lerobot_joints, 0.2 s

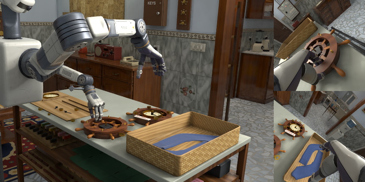R joints 27 119 -17 116 108 -54 18, 435 -449 353, 0 0 -100, 100 0 0, 96, tips 15 -12 123, 21 106 124, 4 106 125, -13 107 122, -28 104 102. L joints 74 26 -98 99 90 -40 -27, 451 -51 39, 1 -5 -100, 5 100 -5, 24, tips 15 -28 124, 23 -67 125, 6 -67 125, -10 -42 56, -22 -42 51. Torso joints 711. Base. Camera -483 -1298 599, 69 68 -25, 71 -70 3
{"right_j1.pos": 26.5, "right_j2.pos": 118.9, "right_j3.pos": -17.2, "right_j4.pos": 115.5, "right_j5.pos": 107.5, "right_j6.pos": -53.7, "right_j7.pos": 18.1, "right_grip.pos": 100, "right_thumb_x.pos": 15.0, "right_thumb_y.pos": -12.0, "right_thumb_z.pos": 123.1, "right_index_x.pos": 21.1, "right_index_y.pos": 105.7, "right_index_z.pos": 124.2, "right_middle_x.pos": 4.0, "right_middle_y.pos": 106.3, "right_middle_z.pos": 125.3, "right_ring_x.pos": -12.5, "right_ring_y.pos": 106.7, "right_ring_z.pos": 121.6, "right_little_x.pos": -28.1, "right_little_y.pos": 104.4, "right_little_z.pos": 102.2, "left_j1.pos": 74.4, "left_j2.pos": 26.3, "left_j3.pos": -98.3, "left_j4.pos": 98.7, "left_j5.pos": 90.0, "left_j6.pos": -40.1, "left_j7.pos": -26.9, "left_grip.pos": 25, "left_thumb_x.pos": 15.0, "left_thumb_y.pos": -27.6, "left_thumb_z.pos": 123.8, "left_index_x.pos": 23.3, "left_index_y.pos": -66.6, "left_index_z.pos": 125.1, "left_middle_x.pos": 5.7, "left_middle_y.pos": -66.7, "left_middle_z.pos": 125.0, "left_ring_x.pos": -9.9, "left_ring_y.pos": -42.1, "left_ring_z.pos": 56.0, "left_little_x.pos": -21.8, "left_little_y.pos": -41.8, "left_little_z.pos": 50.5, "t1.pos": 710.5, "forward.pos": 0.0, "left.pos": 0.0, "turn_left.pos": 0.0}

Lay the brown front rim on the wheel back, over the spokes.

{"right_j1.pos": 26.6, "right_j2.pos": 119.0, "right_j3.pos": -17.2, "right_j4.pos": 115.5, "right_j5.pos": 107.5, "right_j6.pos": -53.7, "right_j7.pos": 18.1, "right_grip.pos": 100, "right_thumb_x.pos": 14.9, "right_thumb_y.pos": -12.0, "right_thumb_z.pos": 123.1, "right_index_x.pos": 21.1, "right_index_y.pos": 105.6, "right_index_z.pos": 124.3, "right_middle_x.pos": 3.9, "right_middle_y.pos": 106.3, "right_middle_z.pos": 125.3, "right_ring_x.pos": -12.6, "right_ring_y.pos": 106.7, "right_ring_z.pos": 121.6, "right_little_x.pos": -28.1, "right_little_y.pos": 104.3, "right_little_z.pos": 102.2, "left_j1.pos": 74.5, "left_j2.pos": 26.2, "left_j3.pos": -98.5, "left_j4.pos": 98.7, "left_j5.pos": 89.7, "left_j6.pos": -40.3, "left_j7.pos": -26.5, "left_grip.pos": 10, "left_thumb_x.pos": 17.0, "left_thumb_y.pos": -44.6, "left_thumb_z.pos": 119.8, "left_index_x.pos": 22.3, "left_index_y.pos": -57.6, "left_index_z.pos": 123.1, "left_middle_x.pos": 5.7, "left_middle_y.pos": -57.8, "left_middle_z.pos": 122.0, "left_ring_x.pos": -10.3, "left_ring_y.pos": -41.5, "left_ring_z.pos": 56.8, "left_little_x.pos": -21.3, "left_little_y.pos": -41.4, "left_little_z.pos": 50.6, "t1.pos": 710.6, "forward.pos": 0.0, "left.pos": 0.0, "turn_left.pos": 0.0}
